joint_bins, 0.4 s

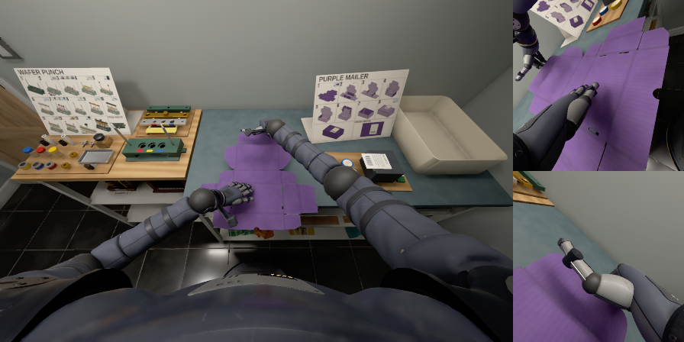R joints 51 2 -54 43 15 -39 36, 732 -35 916, 17 3 -99, 97 17 17, 0, tips 115 44 45, 20 35 109, 5 38 106, -10 35 101, -33 99 105. L joints 11 35 -51 115 21 -62 17, 381 87 877, -6 6 -100, -76 64 8, 30, tips 56 -104 74, 27 -143 97, 4 -155 100, -18 -144 98, -40 -122 85. Torso joints 849. Base. Head 0 57. Camera 119 0 1547, 54 0 -84, 0 -100 0

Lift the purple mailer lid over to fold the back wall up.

119 145 130 180 124 95 135 0 128 128 128 128 128 127 128 128 128 128 128 128 128 128 128 128 128 128 129 127 128 128 42 128 128 128 128 128 128 128 129 129 128 127 128 128 128 128 128 128 128 128 128 128
